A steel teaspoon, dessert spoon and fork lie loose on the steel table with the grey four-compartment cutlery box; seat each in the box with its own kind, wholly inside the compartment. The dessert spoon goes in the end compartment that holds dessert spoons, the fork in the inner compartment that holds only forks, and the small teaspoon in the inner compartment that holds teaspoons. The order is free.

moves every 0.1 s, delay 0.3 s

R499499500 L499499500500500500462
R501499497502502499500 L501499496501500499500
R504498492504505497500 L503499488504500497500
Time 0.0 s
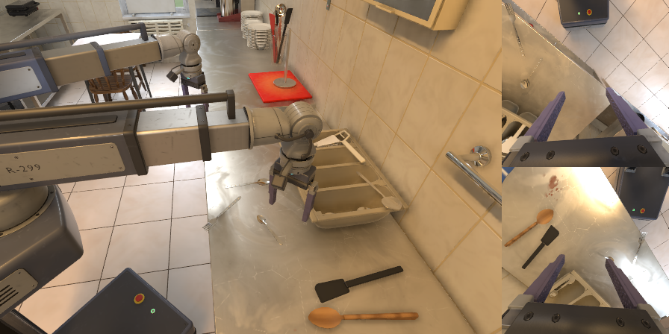C541 R524631359500600500418500558080e500568354 L452631476500600500418500558080e431568462

R508498486507509494500 L506498479507500495500
R511496481510512491500 L509497472509500494500
R512495479511514490500 L511496468509500493500
R512493478511515489500 L511495466510501493500
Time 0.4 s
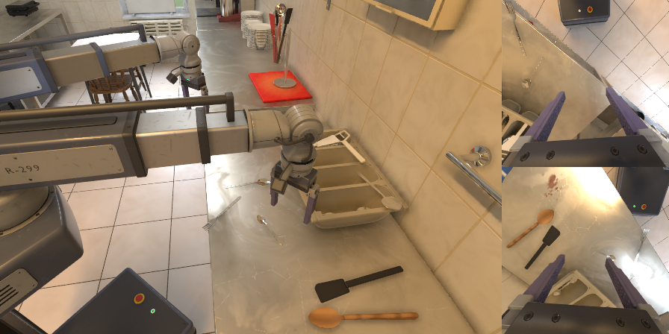C541 R526631357502600503421500561080e499568352 L453631474502600503418500558080e431568459

R513491478510515489500 L511494466510501492500
R513490478509515488500 L511493467510500492500
R513488478509514488500 L511492467510500492500
R512486478508514487500 L511491467510500493500
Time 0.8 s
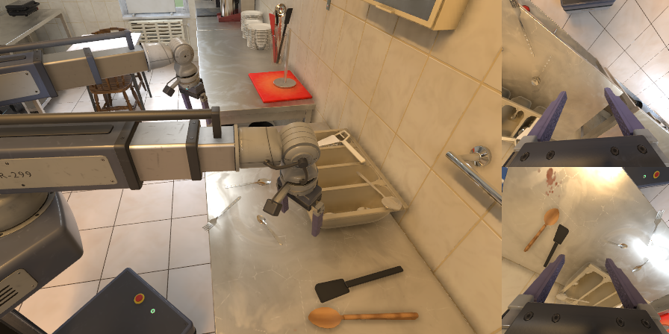C541 R530629349517597516434500575080e495568339 L457629461511598516419499558069e429568442

R512485477508515486500 L511490467510500492500
R512483478507515486500 L511488466510500492500
R512482478506515486500 L511487466510501492500
R512480479505514486500 L512485466511501492500
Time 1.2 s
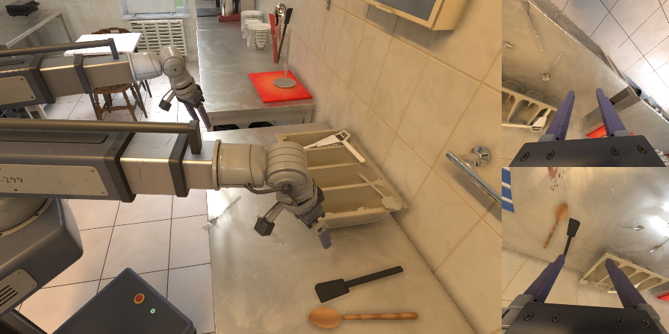C541 R536625340537591522449500586080e489568329 L462626448520593529419500558042e426568423

R512479479505514486500 L512485466511500492500
R512478478504515485500 L512484465511500492500
R512476478503515485500 L511483464511500492500
R511475479503515485500 L511481465511501492500
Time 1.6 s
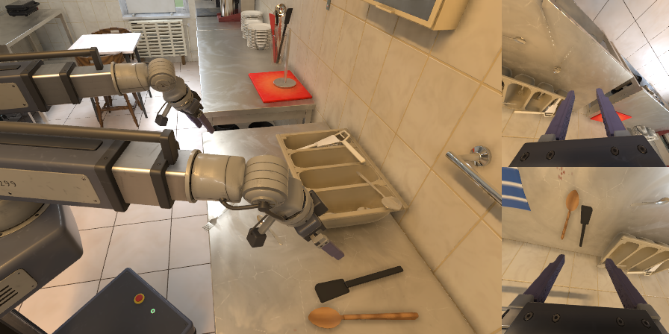C541 R541618331557580520467500595080e481568323 L466621434530585542419500559042e423568405

R511474479502514485500 L511480465511501492500
R511472479501515484500 L512479464511501492500
R511472479500514485500 L512479466510500492500
R510473481500513486500 L511479468509500492500
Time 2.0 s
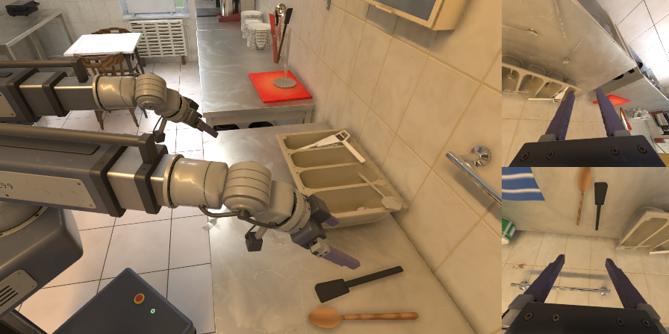C541 R546610322574566510487499599080e475568320 L471615420539575554419500559042e422568388

R509476484500511488500 L509481473508500493500
R507479488499509490500 L507484478507500495500
R504485493499506493500 L504490487504500497500
R502492497 L502495495
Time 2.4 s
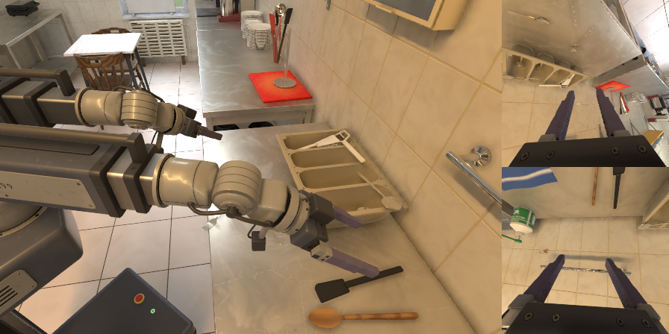C541 R550600314586551496505500600080e471568320 L476607407546562563419500559042e422568372

L500498500
L499499501500501500500
hold
L499499501500500500500
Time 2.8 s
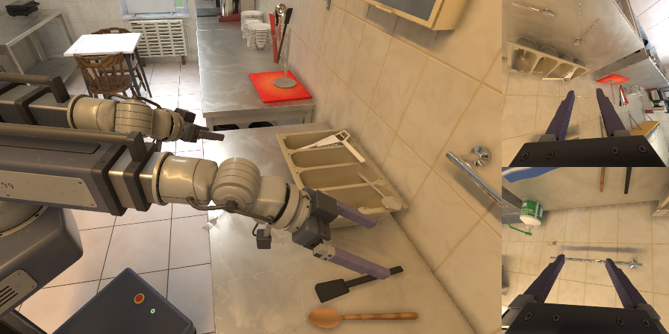C541 R552595311589544489512500599080e471568321 L477604402548557566419500559042e422568364

hold
hold
R498499502500501500500
R498498502
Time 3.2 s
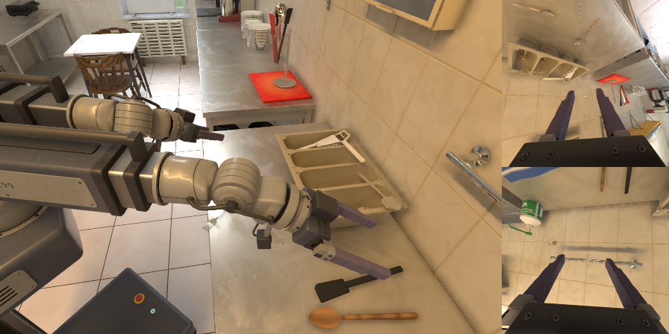C541 R552595311589544489512500599080e471568321 L477604402549557566419500559042e422568365

hold
hold
hold
R499500501 L499500501
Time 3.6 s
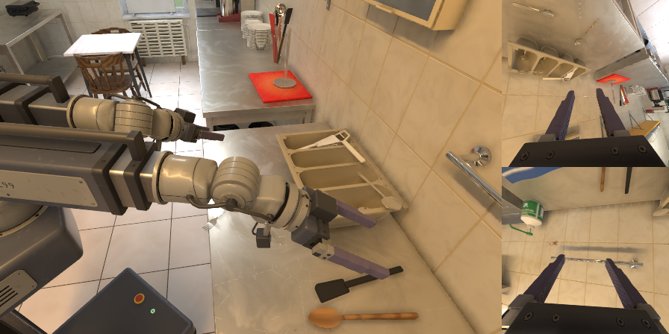C541 R552595311589544488513500599080e471568322 L477604401549557566419500559042e422568364

R499503501e500504500 L499503501e500504500
R499507501e500509500 L499508502e500509500
R499512501e500514500 L499513502e500514500
R499516501e500518500 L499517501e500518500
R499521502e500521500 L499521501e500521500
R499525502e501524500 L499525501e500524500
R499528501e502525500 L499529501e501525501
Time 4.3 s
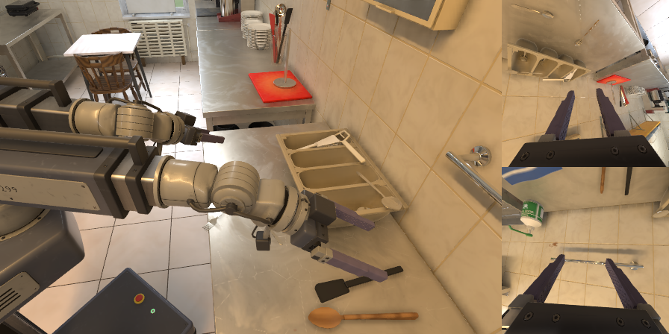C541 R552597311589544488513500599080e471571322 L477606402549557566419500559042e422571365

R500530501e502525499 L499531501e502525502
R500529501e502525499 L500530501e502525502
R499526501e501525500 L500527501e501525501
R499526501e500524500 L499527501e500524500
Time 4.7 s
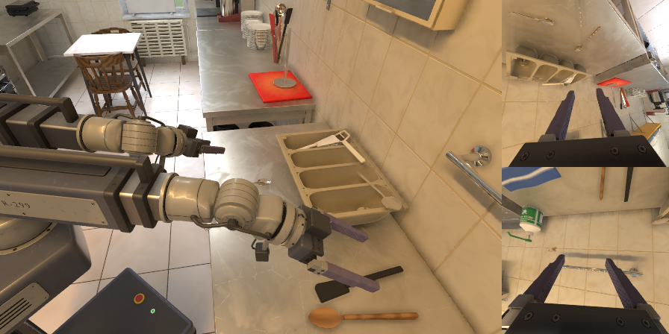C541 R551606311589544489513500599080e471580322 L477614402548557566419500559042e422580365

R499526501e500524500 L499526501e500524500
R499526501e500524500 L499526501e500524500
R499526501e500525500 L499527501e500525500
R499526501e500525500 L499527501e500525501
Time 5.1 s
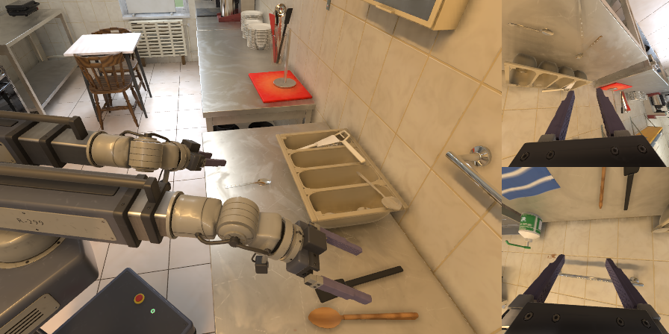C541 R552618311588545489513500599080e471590322 L477626402548558565419500559042e423590365

R499526501e500525500 L499527501e500525501
R499526501e500525500 L500527501e500525501
R499526501e500525500 L499527501e500525501
R499526501e501525500 L499527501e500525501
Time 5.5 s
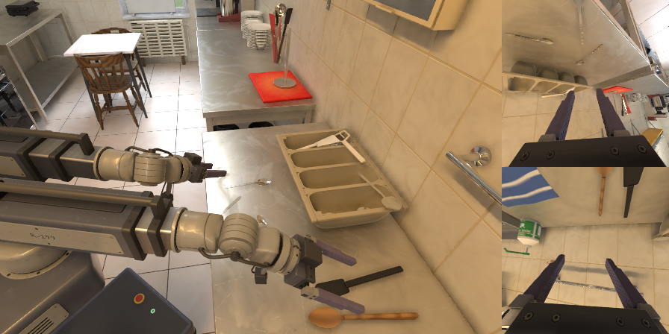C541 R552628311588545489513500599080e471600322 L477636402548558565419500559042e422600365

R499526501e501525500 L499527501e500525501
R500526501e501525500 L500527501e500525500
R500526501e501525500 L499526501e500525500
R499527501e501525500 L499527501e500525501
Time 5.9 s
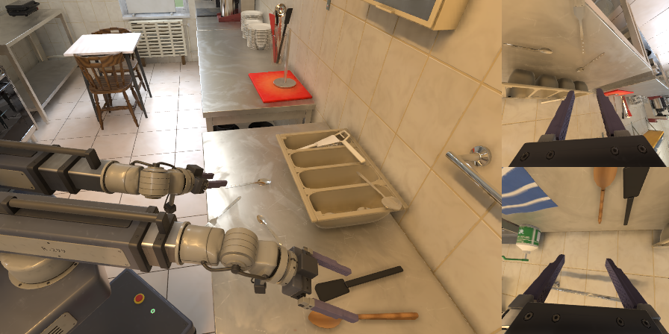C541 R551638311588545489513500599080e471610322 L477646402548558565419500559042e422610365

R499526501e500525500 L499526501e500525500
R499526501e500525500 L500527501e501525500
R500526501e501525500 L500528501e501525501
R499525501e500525500 L499527501e500525500
